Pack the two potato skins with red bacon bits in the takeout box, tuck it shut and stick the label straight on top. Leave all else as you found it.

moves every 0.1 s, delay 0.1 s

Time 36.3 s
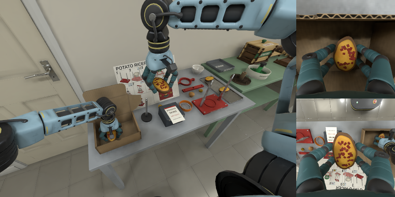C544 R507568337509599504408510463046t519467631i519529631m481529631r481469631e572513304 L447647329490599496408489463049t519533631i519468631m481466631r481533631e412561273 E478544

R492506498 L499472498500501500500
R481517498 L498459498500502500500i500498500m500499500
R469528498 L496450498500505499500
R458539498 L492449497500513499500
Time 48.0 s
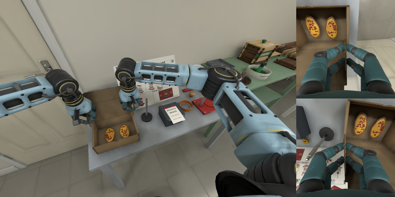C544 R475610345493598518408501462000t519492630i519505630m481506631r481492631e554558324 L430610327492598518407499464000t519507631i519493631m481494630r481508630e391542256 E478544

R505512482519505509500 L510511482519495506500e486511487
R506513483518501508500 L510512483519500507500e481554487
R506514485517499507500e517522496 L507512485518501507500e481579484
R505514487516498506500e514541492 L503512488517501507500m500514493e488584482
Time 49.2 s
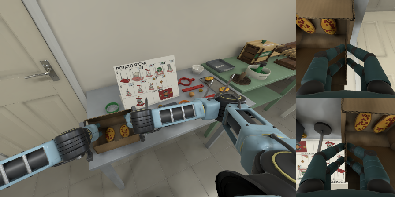C544 R478619336475575561408501461000t519493630i519506630m481506630r481492631e567579318 L433620318476575561406498465000t519507631i519493631m481494630r481508630e383578243 E478544

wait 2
R502502501t500507497i500488494m500487494r500513494 L500499500
R503501500t500502499i500496498m500496498r500504498
R503499499t500499500i500501500m500501500r500499500
R504496496t500496500i500503500m500503500r500497500
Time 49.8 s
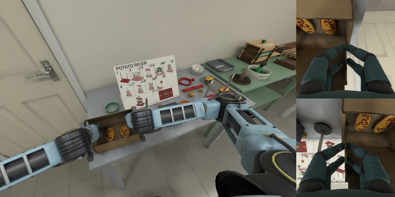C544 R479619336475575561408501461000t519492630i519508631m481507631r481491631e567579318 L433620318476575561406498465000t519507631i519493631m481494630r481508630e383578243 E478544

R506488489t500494500i500506500m500506500r500494500
R508479482500498498500t500483501i500518500m500519500r500483500
R509472475501494495500t500487501r500486500
R509468471501489490500t500491501i500511500m500512500
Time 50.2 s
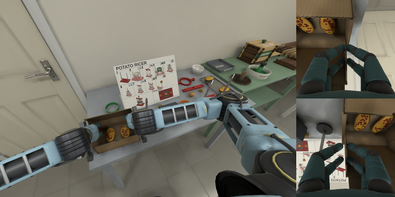C544 R481614332475576560408502460021t519481631i519518631m481518631r481481631e568577318 L433619318476576561406498465000t519507631i519493631m481494630r481508630e383578242 E478544

R507469470501482484500
R505471471501476479500m500501500
R504474471502472476500t500499500
R503474472502471474500
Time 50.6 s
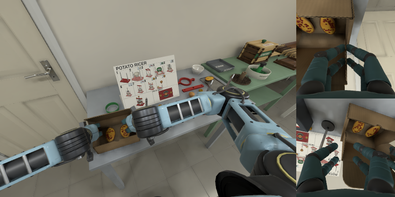C544 R483602320477580555425522437034t519475631i519525631m481525631r481475631e564571321 L433619318476576561406498465000t519507631i519493631m481494630r481508630e383578242 E478544

R499475475504470474500e476465510
R494477480506470475500e475450509
R487479488510470477500e475441505
R481481495512471478500e473440500
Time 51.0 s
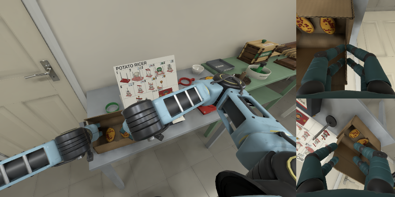C544 R481594313482582554462545419034t519475631i519525631m481525631r481475631e555556324 L433619318476576561406498465000t519507631i519493631m481494630r481508630e383578242 E478544

R476482499514471479500e473449497
R475483501515471480500
R476486503515472483500
R478491505514476486500
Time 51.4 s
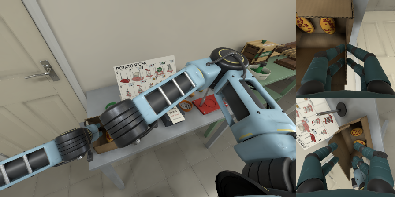C544 R474589313482577561500562421034t519475631i519525631m481525631r481475631e546541323 L433620318476576561406498465000t519507631i519493631m481494631r481508630e383578243 E478544

R483498509511483490500
R488505512508490494500
R492511513505495498500
R495514513504498500500
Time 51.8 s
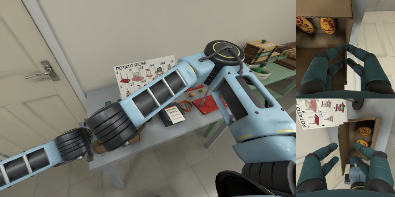C544 R467590318478571567523570433034t519475631i519525631m481525631r481475631e543540322 L433620318476576561406498465000t519507631i519493631m481494631r481508630e383578243 E478544

R497512511503499501500
R499508508
R500504504501500501500
hold
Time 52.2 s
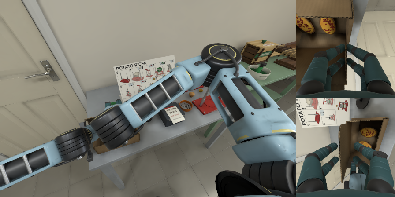C544 R466593321477569568523572435034t519475631i519525631m481525631r481475631e543542322 L433620318476576561406498465000t519507631i519493631m481494631r481508630e383578242 E478544

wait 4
R501499499
hold
hold
Rt500505500i500495500m500494500r500505500 L501499499t500494497i500509496m500508496r500492496
L501498498t500499500i500499500m500499500r500499500
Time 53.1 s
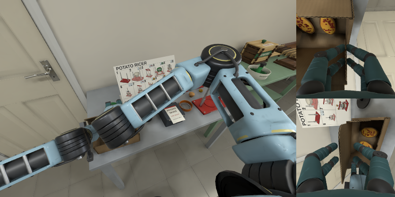C544 R466593321477569568523572435033t519476631i519524631m481524631r481476631e543542322 L433620318476576561406498465000t519507631i519493631m481494631r481508630e383578242 E478544

R502500499t500505500i500495500m500494500 L502497497t500502500i500498500m500498500r500502500
R502500498t500505500i500495500m500494500r500505500 L502496496t500504500i500496500m500496500r500504500
Rt500505500i500495500m500494500r500505500 L503493494t500511500i500490500m500489500r500511500
Rt500499500i500495500m500494500r500505500 L504488490t500519499i500483500m500483500r500518500
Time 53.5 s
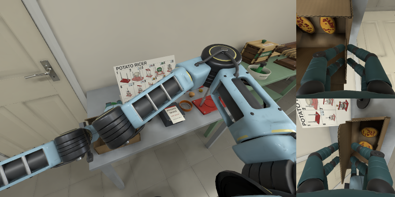C544 R466593321477569568523572435020t519482631i519518631m481517631r481481631e543542322 L434618317476575561406498465008t519513631i519489631m481489631r481513630e383578242 E478544

Rt500498500i500495500m500494500r500505500 L505482486500501500500t500517499r500513501
Ri500495500m500494500r500499500 L505478483499503501500t500508500
Ri500495500m500494500r500499500 L498477484496510505500
Ri500495500m500494500 L488478486492518509500t500498501
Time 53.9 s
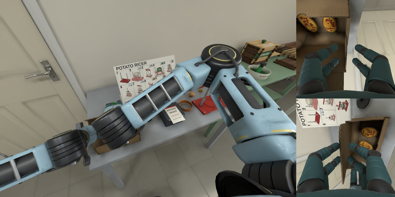C544 R466593321477569568523572435017t519480631i519513631m481510631r481482631e543542322 L435612312477576561405496469037t519527631i519475631m481475631r481525631e381575241 E478544

Ri500495500m500494500 L476480491488529514500r500501500
R500500499i500495500 L468482495485537517500
Ri500495500 L464483500484541519500
Rt500504499i500495498m500495498r500507498 L464485506484543520500
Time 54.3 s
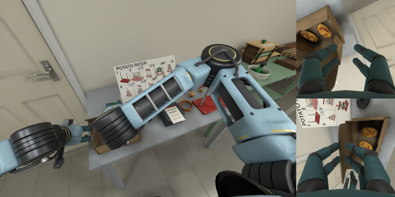C544 R466593321477569568523572435010t519480631i519506631m481504631r481481632e543542323 L423605310487583554405474518036t519526631i519474631m481474631r481526631e375566230 E478544

Rt500510496i500488493m500487492r500516494 L469492519484543520500
Rt500515494i500481488m500480487r500524489 L475499533484544520500
Rt500513494i500483489m500481488r500522489 L481506548484544520500
Rt500510496i500486492 L485511559485545520500
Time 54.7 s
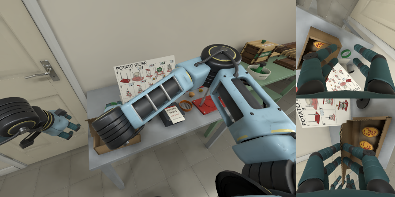C544 R466593321477569568523572435000t519486629i519500627m481500629r481486630e543542323 L415604320492590543431464563036t519526631i519474631m481474631r481526631e376562234 E478544

L491514562486545520500
Rr500521490 L498516560488546519500
L510516551489548518500
L522517542491551517500
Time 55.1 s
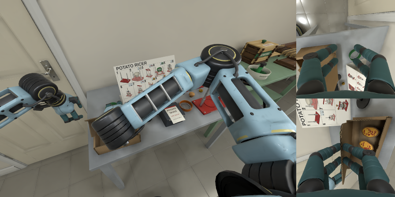C544 R466593321477569568523572435000t519486629i519500627m481500629r481486630e543542322 L413610340494595531485468594036t519526631i519474631m481474631r481526631e386562253 E478544

L534517534492554516500
L541517529492555515500
L545518525492555513500
L546519523492553513500
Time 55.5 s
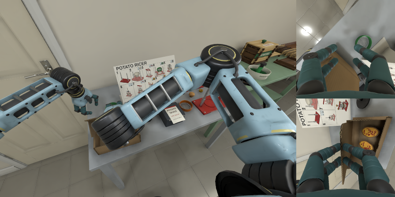C544 R466593321477569568523572435000t519486629i519500627m481500629r481486630e543542322 L427617353496597523558483580036t519526631i519474631m481474631r481526631e401562267 E478544

L547521519493549511500
L546522515494543510500
L542524509495534508500
L535526504496526507500
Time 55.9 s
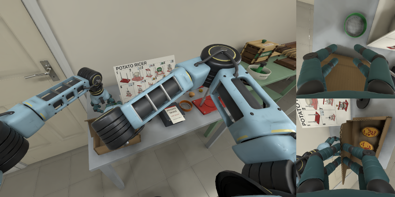C544 R466593321477569568523572435000t519486629i519500627m481500629r481486630e543542322 L441624358496598517588495547036t519526631i519474631m481474631r481526631e418564275 E478544

L524526499498516504500
L515524496499509502500
L507519495
L503513495
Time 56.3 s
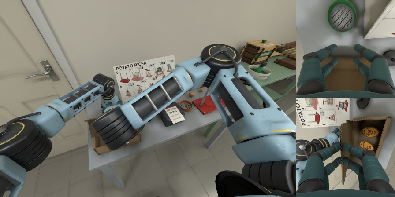C544 R466593321477569568523572435000t519486629i519500627m481500629r481486630e543542322 L447633358495599516595500533036t519526631i519474631m481474631r481526631e425567277 E478544

L501507497
hold
hold
hold
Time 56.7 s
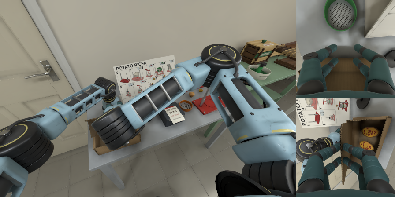C544 R466593321477569568523572435000t519486629i519500627m481500629r481486630e543542322 L447634357495599516595500533036t519526631i519474631m481474631r481526631e425568277 E478544

R501501499503500501500 L501499497
R501502498506500502500i500488492r500522489 L501499495
R502504496511500504500 L502499492
R502505495515500505500e485492496 L503499491
R502506494518500506500e475483491 L504499490
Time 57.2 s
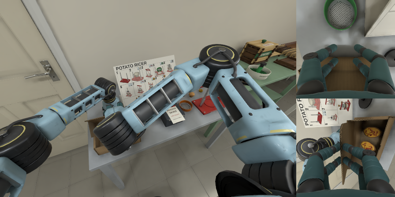C544 R466594320474562574520578441000t519486629i519500627m481500629r481486630e540542322 L448634356495599516595500533036t519526631i519474631m481474631r481526631e422568276 E478544

R503507494520500507500e468477487 L503499491
R503509493522500507500i500488494e458478482
R503510493522500507500e452483478
R503510494520501507500e451490476
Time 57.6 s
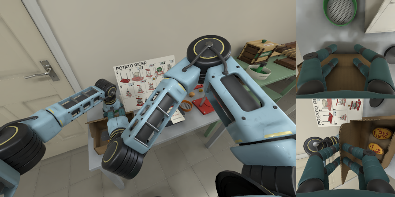C544 R467596318470540587513592463000t519486629i519500627m481500628r481486630e527534316 L449634354495599516595500533036t519526631i519474631m481474631r481526631e420568276 E478544

R502510495517501506500e456497477
R502510495512500504500i500490494r500523488e466501481
R502510495508500502500e475504486 L501500499
R502511496
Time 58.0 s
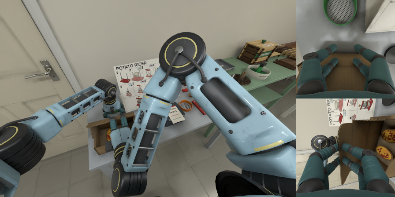C544 R468599317468520593507598481000t519485629i519499627m481499628r481485630e513533309 L449634354495599516595500533036t519526631i519474631m481474631r481526631e421568276 E478544

R502512496t500512495i500491495m500484490
R501514497499500500500
R501515499498500500500
R501516500497500499500i500492496m500485491r500524487 Lm500499500
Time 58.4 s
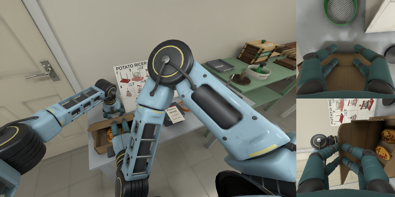C544 R468602315467517593506599484000t519485629i519499627m481498628r481485630e510537309 L449634354495599516595500533036t519526631i519474631m481474631r481526631e421568276 E478544

R500516501497501499500
R500515501
R500514501t500510496i500489494m500483489r500522489
R500513501498500499500
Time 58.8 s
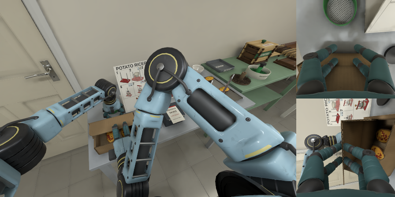C544 R469607314468519593506598482000t519487628i519501628m481500629r481487629e508540308 L449634354495599516595500533036t519526631i519474631m481474631r481526631e421568276 E478544

R500513502t500509497i500487493m500481488
R500511502
R500508501
R500506501i500485491m500479486 Lr500501500
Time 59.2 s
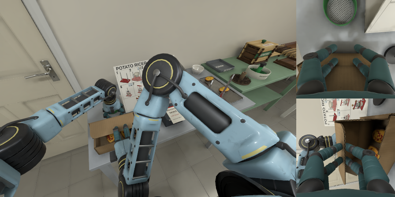C544 R469611314468520593506598481000t519487628i519502629m481501630r481487629e507543308 L449634354495599516595500533036t519526631i519474631m481474631r481526631e421568276 E478544

hold
hold
hold
R501502499t500506498i500488493m500483489r500516493 Lm500500501
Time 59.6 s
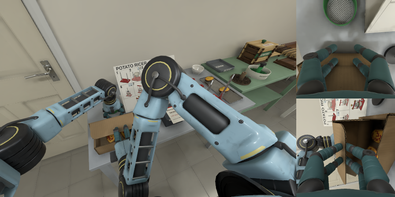C544 R469612314468520593506598481000t519487628i519502629m481501630r481487629e507543308 L449634354495599516595500533036t519526631i519474631m481474631r481526631e421568276 E478544

R501502497t500502499i500496498m500494497r500505498
R501503497498500499500t500499500i500501500m500501500r500499500
R501504497t500497500i500503500m500503500r500497500
R501505497498500499500t500495500i500505500m500505500r500495500 Lm500501500
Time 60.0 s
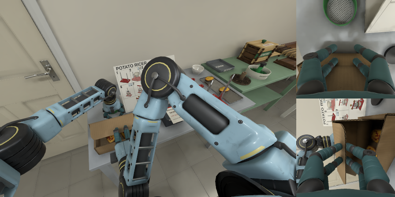C544 R469613313468521592507598480004t519484629i519505630m481504630r481484629e507544308 L449634354495599516595500533036t519526631i519474631m481474632r481526631e421568276 E478544

R501506498498501499500t500485502i500522501m500524500r500486501
R501506498498501499500t500483502i500520501m500522500r500485501
R501505498498500499500t500484502i500516501m500517500r500485501
R501505498t500489501m500507500r500490501
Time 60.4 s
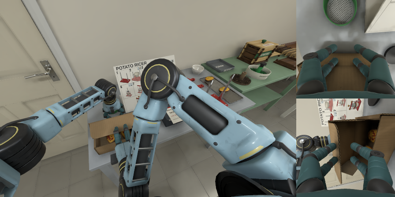C544 R469615313468523592507597479039t519468631i519523631m481524631r481468630e507545308 L449634354495599516595500533036t519526631i519474631m481474632r481526631e421568276 E478544

R501505498498500499500t500497501i500497500m500497500r500498501 Lm500500499r500501501
R501506499496500499500t500511499i500486497m500486497r500515499
R500508500494500498500t500520496i500477492m500477492r500527494
R500509501492500497500i500482493m500482493
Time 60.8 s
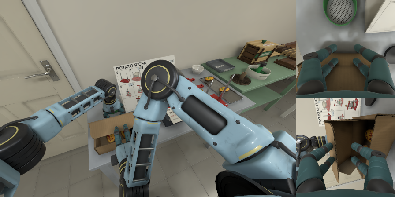C544 R469617312468528591509596474017t519477629i519509627m481510627r481478629e508545309 L449634354495599516595500533036t519526631i519474631m481474631r481526632e421568276 E478544

R499509502492500497500t500508499i500493498m500493498r500513497 Lr500501500
R499508503491500497500t500500502i500502503m500503503r500501502
R499508504491500497500m500502503r500501502
R499507504490500496500r500503501
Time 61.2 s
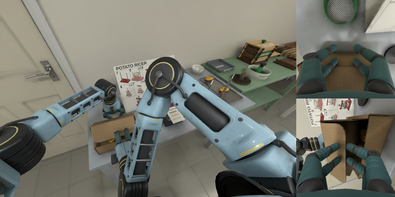C544 R469620313469538587512593464014t519479630i519509629m481510628r481480630e511544311 L449634354495599516595500533036t519526631i519474631m481474631r481526631e421568276 E478544

R499507504490500496500t500502500i500498500m500499501r500504500e512492506
R500507503491500497500t500499500i500511501m500511501r500499500e511492506
R500506502492500497500t500498500i500513501m500513501r500498500
R499506502493500498500t500497500i500513501m500512501 Lr500501499
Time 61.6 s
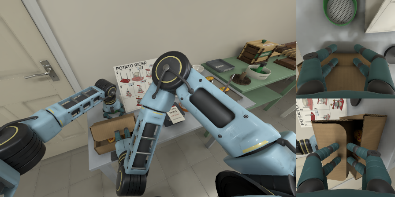C544 R469623314471548583516588455025t519476630i519518630m481518630r481479630e514542313 L449634354495599516595500533036t519526631i519474631m481474631r481526631e421568276 E478544

R499506502493500498500m500507501r500497501
R499506502493500498500t500498501i500506501m500506501r500495501
R500505501494500498500t500498501
R500504501i500503501
